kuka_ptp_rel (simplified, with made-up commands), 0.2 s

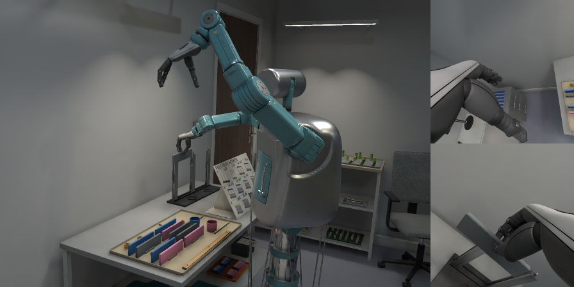R joints 77 99 -81 116 42 -62 70, 407 -572 310, 12 -18 -98, 77 -60 20, 4, tips 16 39 123, 22 58 124, 4 57 123. L joints 127 23 -59 66 74 -115 38, 478 184 705, 0 0 -100, -100 0 0, 96, tips 15 12 123, 21 -106 124, 4 -106 125. Torso joints 427. Base. Camera 555 1475 750, -16 -97 -18, -99 15 4

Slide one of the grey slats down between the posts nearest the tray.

R: PTP_REL {A1 3.50, A2 2.53, A3 -1.60, A4 -6.75, A5 5.10, A6 4.99, A7 -9.25}
R: GRIP(0.0)
L: PTP_REL {A1 0.16, A2 -0.09, A3 0.00, A4 -0.21, A5 -0.01, A6 -0.05, A7 -0.10}
SET_torso({t1 -0.8})
